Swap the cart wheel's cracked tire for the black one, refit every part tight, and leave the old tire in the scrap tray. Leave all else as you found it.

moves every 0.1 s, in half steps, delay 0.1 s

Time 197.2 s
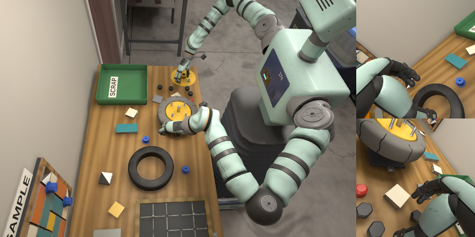C556 R532738477513598486425500434058t513504605i520575605m506574605e586646532 L516693364500597522600500500052t513493605i520428605m505429605e573650286

R504488464493526494500e506514501 L510540529506502501500
R500492469495528497500e536548512 L510538529506502499500
R499492465495538497500 L512550537506502501500
R498490453493546496500 L512564548508502502500
R495492448490550498500 L514572550510504500500
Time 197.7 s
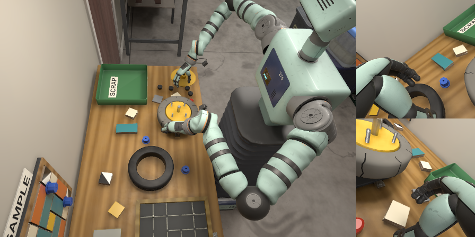C556 R532735466512596475408501460058t513504605i520575605m506574605e588651532 L518707374500596528600500498052t513493605i520428605m505428605e571662291

R495492446490550500500 L512576548510504500500
R496494444490552500500 L511576543512502501500
R498498444487552501500 L512578541512502501500e514558532
R500506451489546502500 L511572533510502502500e513546527
R502514462491540502500 L509562522506502501500e516538522
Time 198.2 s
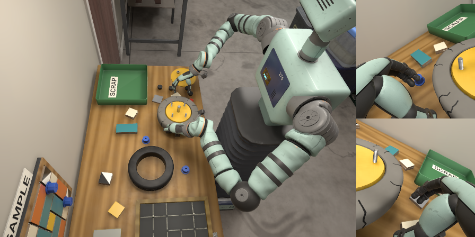C556 R530734451497593463400500507058t513504605i520575605m506574605e596676527 L521729388502593538600500495052t513493605i520428605m505428605e573680300

R501524476493526503500 L506554510504502501500
R503534488498510502500 L504548501t500502500i500498500m500498500
R503534497500502500500 L502536498502500500500t500503500i500497500m500497500
R502530498 L500524500
R502518500 L500512500
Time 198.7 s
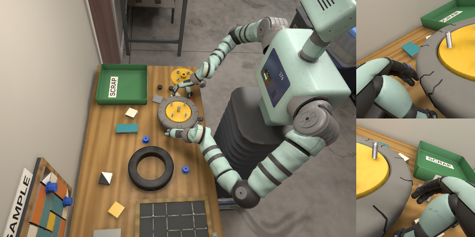C556 R529743447490591460403500523058t513504605i520575605m506574605e601690518 L522742390502591541600501494056t513495605i520426606m505426605e577688305

hold
hold
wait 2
L502496498
R502498498 L503494497
hold
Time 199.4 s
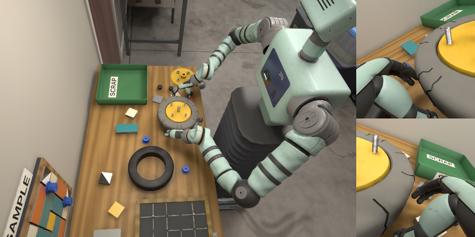C556 R529744447491591460403500523058t513504605i520575605m506574605e601691517 L522743390502591541600501494057t513495605i520425606m505426605e578689305

hold
R501496486 L498502508
R498496473 L494508517500500498500
R498496473 L498504520
R498496479 L502500519
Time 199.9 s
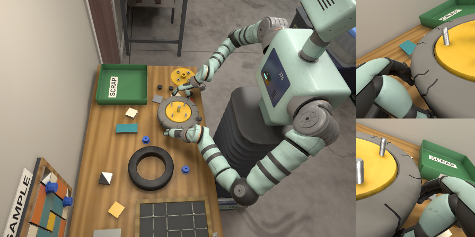C556 R529744443491591460403500523058t513504605i520575605m506574605e600693515 L521744392503591541600500494057t513495605i520425605m505426605e577689307

R499496484 L505496515
R501496484500500500500 L505494513
R501490486t504501500 L504490511t504500500
R501482488t506501500e489498502 L504482509t506500500i504501500
R501470488e487492505 L504468509t508500500
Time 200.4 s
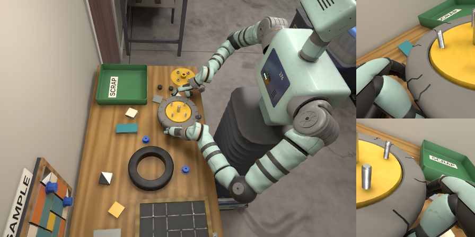C556 R528744442491592461403500524058t508504604i516576605m506574605e600695513 L521744394503592540600499495058t508496604i516424605m505426605e576690309

R503458488t509500500i505498500 L504458509i505502500
R504454489t510501501 L506454510t510500501i506502500e484480497
R503456488t511501501 L506456510t511499501
R501462488t511501501i506498500 L506462510t512499501
R502470490t513498501i507500501m500503501 L505470507t512502501i506499501m500497500
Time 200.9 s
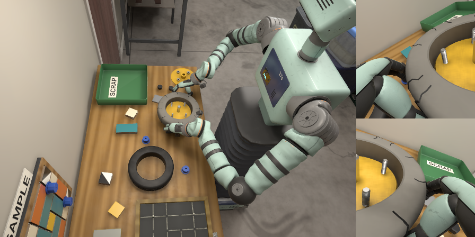C556 R528735442490592461403500524059t508504604i517576605m506574605e598693515 L521736394502592540600500495059t508497604i518425605m505426605e574687307

R504478501t514495501i508503501m500505501 L504478499t513505501i507496501m500495500
R506484511t514494500i508503501m500505500 L503484488t513505500i507495500
R505482524502494500500i506503500 L499482475498504500500t512505500i505495500m500497500
R506474530506486499500t508496499i503503499 L497476467494510501500t508504499
R504458521515468495500t502498500i499502500 L497456477484526501500t503502499i498499500
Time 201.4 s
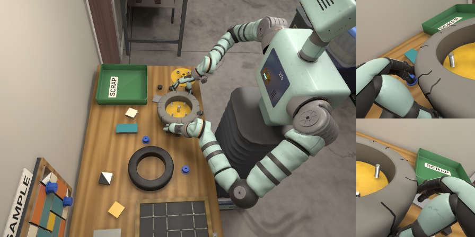C556 R529731446492592462402500521069t521498605i525579606m506580605e598688519 L521731390503592539600500492070t521502605i525419606m505421605e574684304

R499444506524450493500t493500500i496500500 L497440493473542500500t493499500i496501500
R496438499529440496500t491502500i495499500 L500436502469550503500t491498500i496501500
R497440495531438500500t492503500i497498500m500497500 L503438507466554507500t492496500i497501500m500503500
R498454489530436502500t496505500i498496500m500495500 L508454512465558511500t496495500i499507500m500505500
R499470485529436506500t498505500i499496500m500495500 L513472515468560516500t498495500i499510500m500505500e464446525
